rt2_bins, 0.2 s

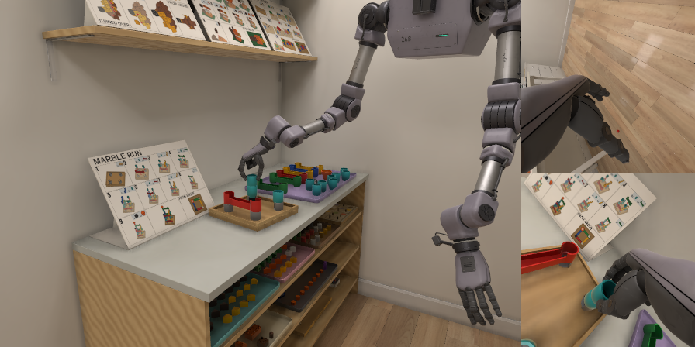R 458 -450 864, -1 1 -100, 63 -77 -1, 32, tips 15 23 124, 22 69 125, 5 70 125, -12 43 56, -28 40 51. L 323 352 661, -40 37 -84, -91 -28 31, 96, tips 15 12 123, 26 -105 124, 5 -106 125, -16 -106 122, -40 -102 103. Base. Camera 1304 647 1224, -61 -75 -24, -78 63 0

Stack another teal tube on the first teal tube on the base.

0 128 128 127 128 128 128 210 128 120 130 128 132 129 128 131 129 128 128 128 128 128 128 128 128 128 128 128 128 0 128 128 128 128 128 128 128 128 128 128 128 128 128 128 128 128 128 128
